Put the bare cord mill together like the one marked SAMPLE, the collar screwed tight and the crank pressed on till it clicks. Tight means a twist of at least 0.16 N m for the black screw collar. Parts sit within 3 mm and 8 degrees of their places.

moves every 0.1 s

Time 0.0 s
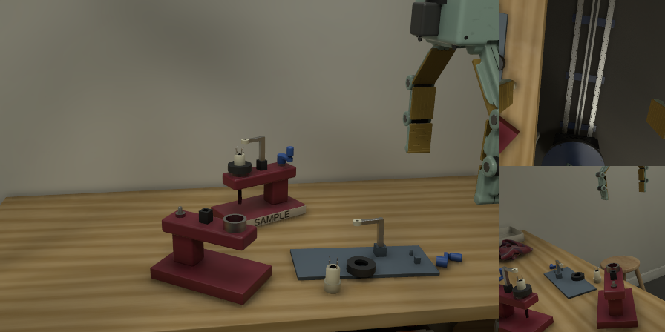C518 R562557411500600500514500401176e468404392

R500500500500500500460
R499502503500498500460
R496505507500495500460
R492511515500489500460
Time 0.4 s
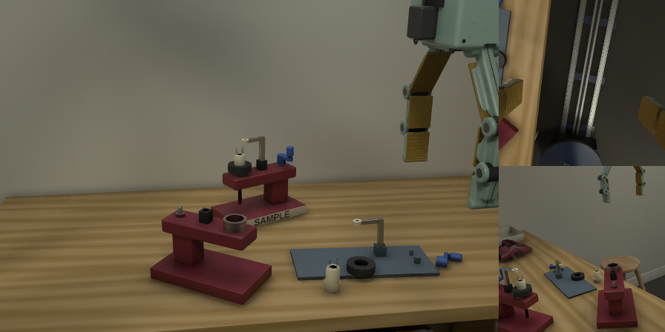C518 R562558412500600500517500401158e468404392

R487517524500483500460
R482524534500476500460
R478530542500470500460
R476534547500466500460
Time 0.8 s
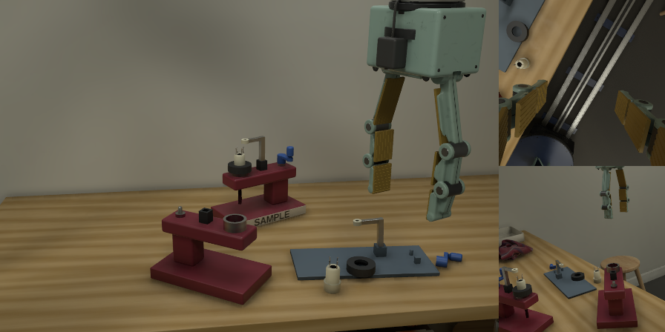C518 R553570428500600499554500416093e469406401

R475535549500465500460
R475535547501466500460
R476535545501467500471
R478533540501470500500
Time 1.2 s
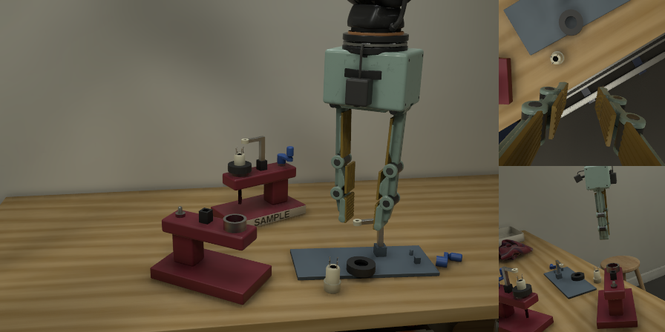C518 R543585447500600498588499453042e470412415

R481531537502474500500
R484527530502479500500
R487524523502483500500
R491518516501489500500
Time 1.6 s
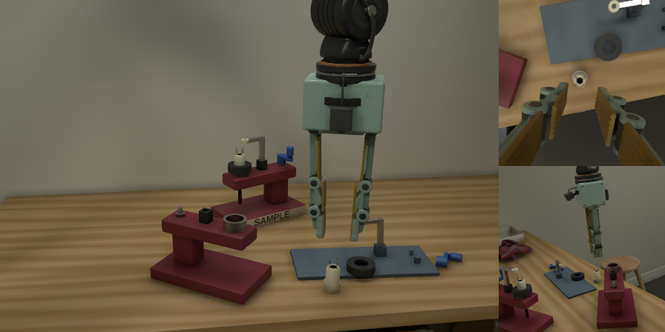C518 R536596459500600499598499481042e471418426

R496513508501494500500
R499507504
R500503501
R500500500501500500500
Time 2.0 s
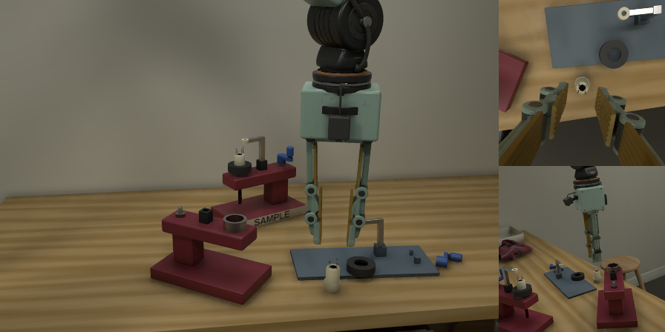C518 R536599461500600499599500484042e472420428

hold
hold
R500504500
R500510500
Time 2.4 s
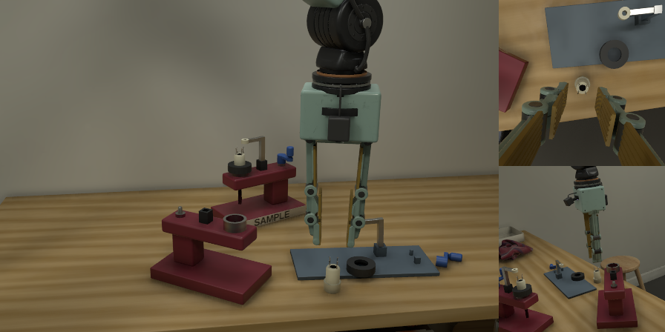C518 R536600460500600500599500484042e472420428

R501518499
R501525499
R501529499
R500530500
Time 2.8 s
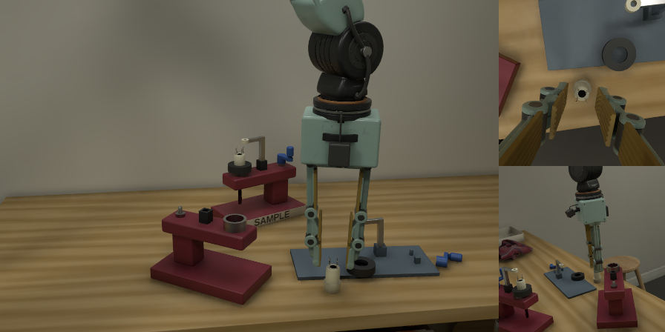C518 R536610460500600500599500484042e477427430

R500523500
R500516500
R500508500
hold
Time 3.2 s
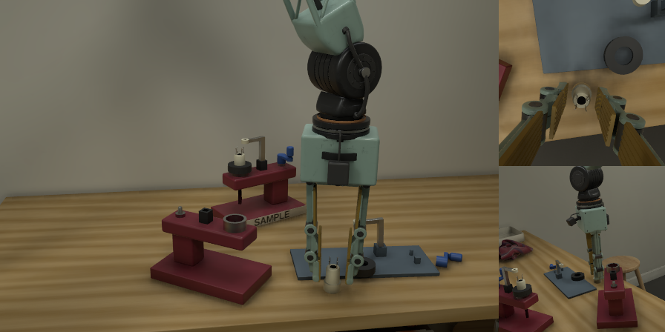C518 R536616460500600500599500484042e480432431

hold
R500500500500500500460
R500500500500500500460
R500500500500500500460
hold
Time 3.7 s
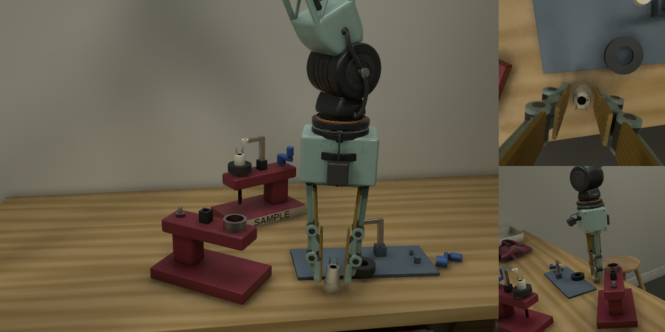C518 R536616460500600500599500484030e480432431

R500500500500500500469
hold
hold
hold
R500494500
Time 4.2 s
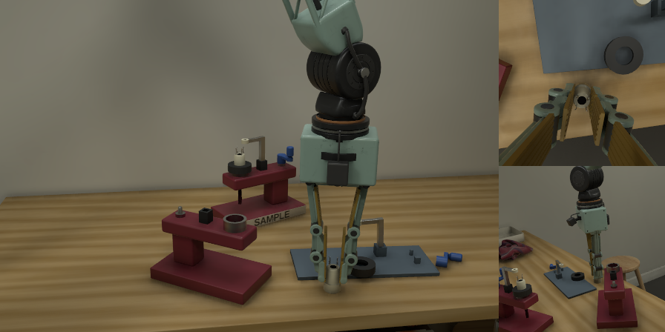C518 R536616460500600500599500484022e480432431

R499487500
R495474500500498500500
R489465501500496501500
R477456502500493501500
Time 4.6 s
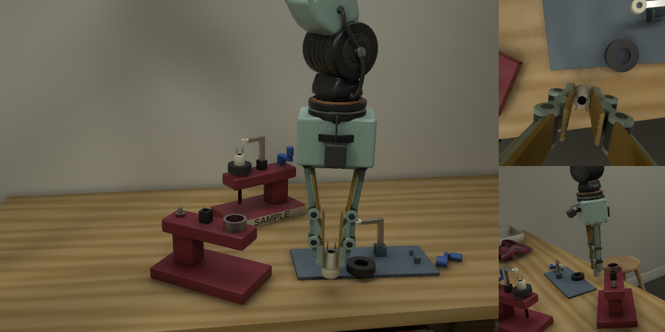C518 R534607460501600500599499487022e475424429

R467455504500490501500
R458456504499487501500
R454459504499485502500
R452464505499484502500
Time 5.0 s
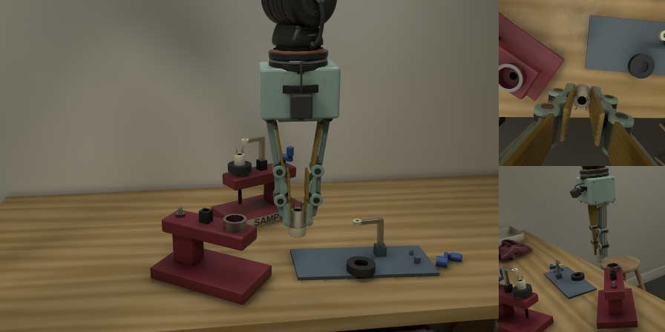C518 R517588462502600501600498505022e458407427

R452468505499484503500
R453474505499485503500
R459482504499487503500
R471498503499491502500
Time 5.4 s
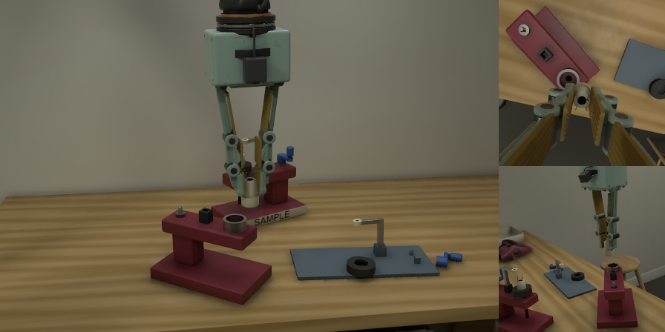C518 R498577464502600500596498526022e442395426

R484513502499495502500
R494518501
R498513500
R500505499501500501500
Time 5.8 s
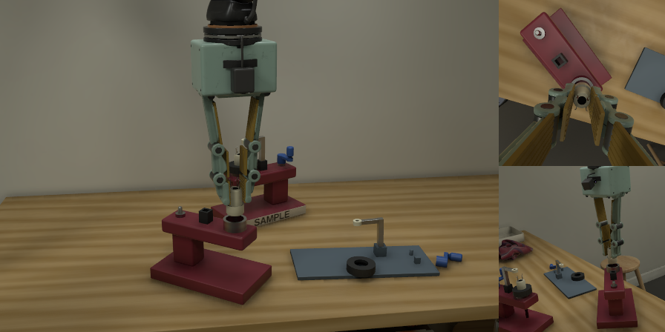C518 R494582464500600499595500530022e443397429

hold
hold
hold
R500503501
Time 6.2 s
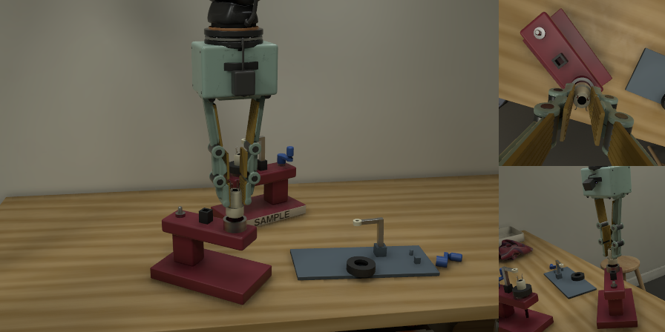C518 R494583464500600500595500531022e444397428

R500506501
R500510500501500499500
R499511500
R499511500
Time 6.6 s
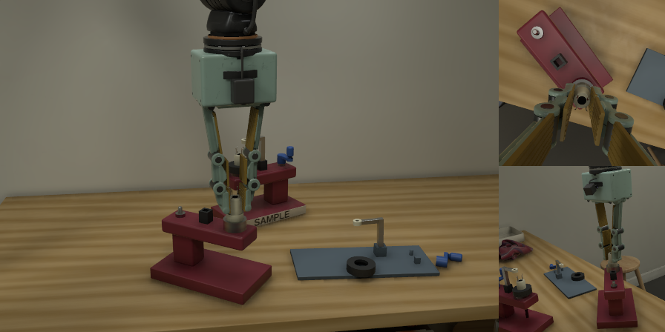C518 R494586464500600501595499531022e446399430

R500510500500500500500
hold
R500502500
hold
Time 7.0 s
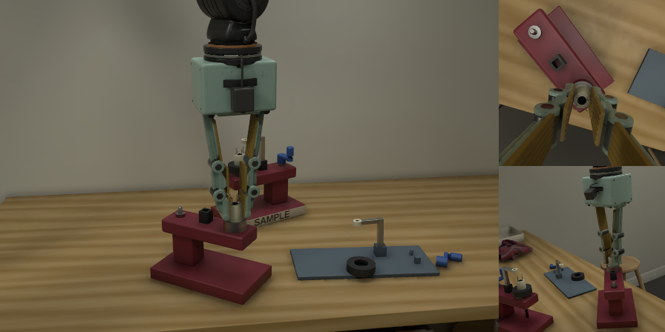C518 R494589464500600501595500531022e447401431

hold
R500501500500500500515
hold
hold
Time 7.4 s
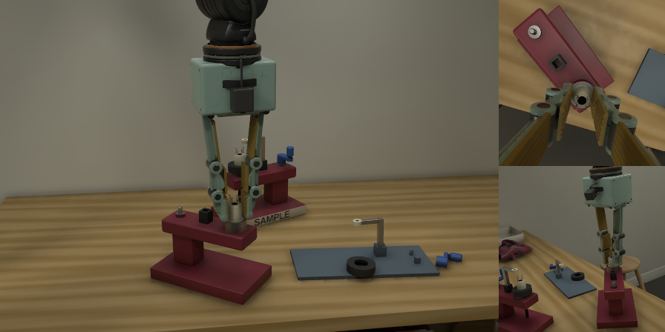C518 R494589464500600500595499531029e447401431

hold
hold
hold
R500493500
R500485500
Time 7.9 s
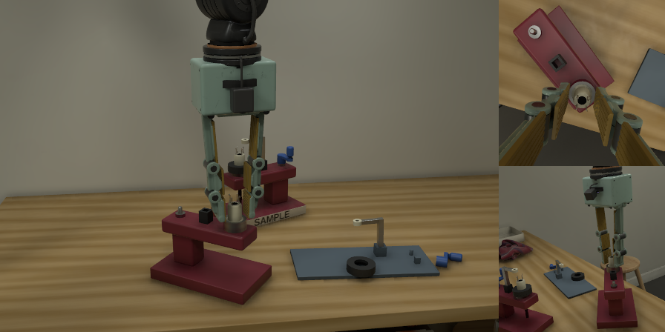C518 R494589464500600500595499531037e447400431

R500472500
R501462500
R504460501
R512466502500499501533
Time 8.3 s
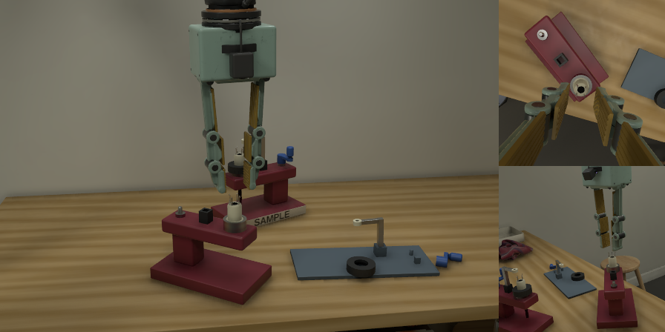C518 R494576464501600501595499531037e439392425

R529487505
R546508508499498501500
R556524510499497501500
R558529510500497500500
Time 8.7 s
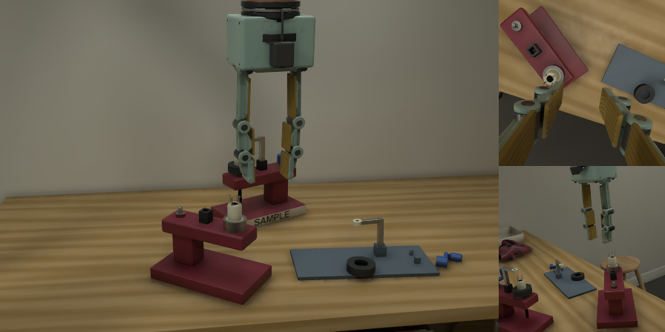C518 R508573467500600500594500533055e448399426

R556530509500498499500
R556533509500498498500
R554536509500497497500
R551537508501497497500
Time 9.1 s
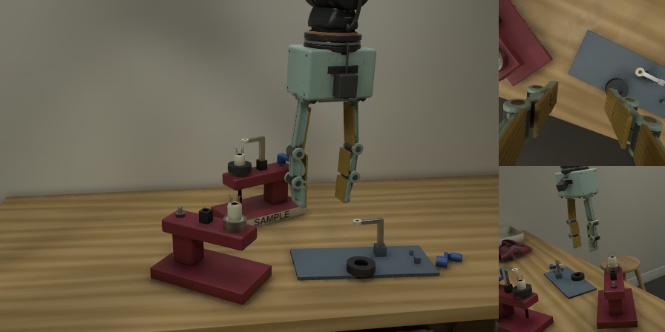C518 R534587471497600499593503537070e466416431

R543539507
R536539505501499497500
R525536505
R516532503501499496500
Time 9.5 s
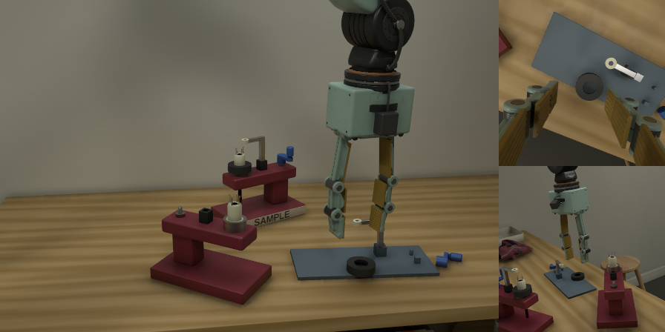C518 R549602474497600499592503538071e479433435

R508523501
R503515501
R500507500
hold
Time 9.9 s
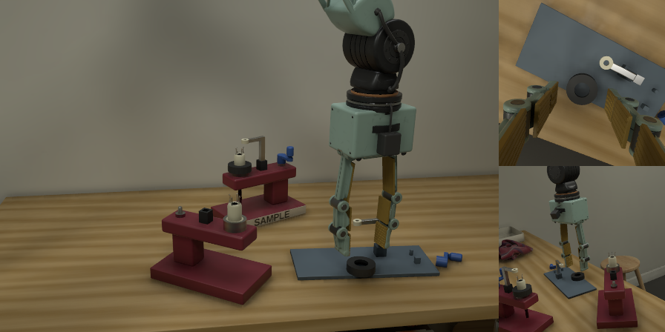C518 R551609474499600499592501539071e482437436

R500500500
hold
hold
hold
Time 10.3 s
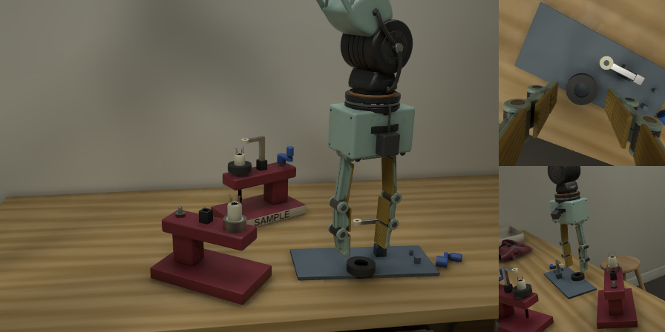C518 R551609474500600500592500539071e481437436

R500505500
R500511500
R500518500
R500521500
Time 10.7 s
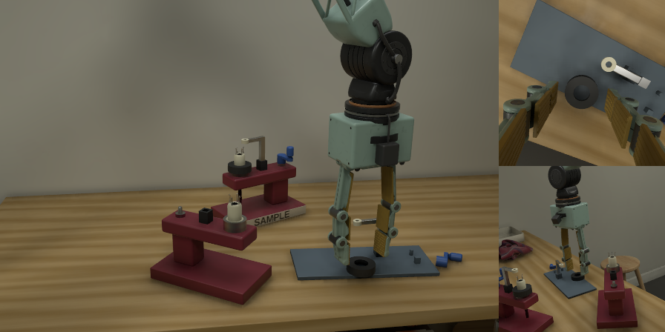C518 R551613474500600500592500539070e483440437

R500518500
R500512500500500500500
R501504500
hold
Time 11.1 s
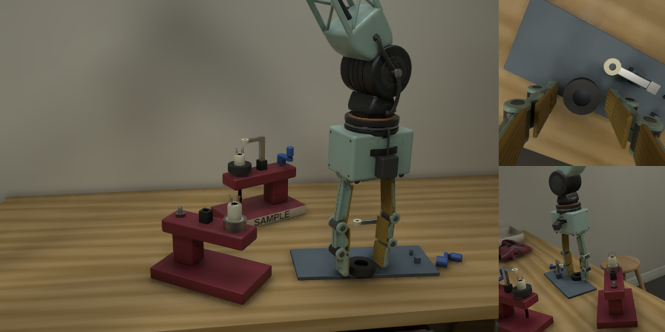C518 R551619474500600500592500539070e485444438

R500500500500500500460
R499500500500500500460
R500500500500500500460
R500500500500500500460
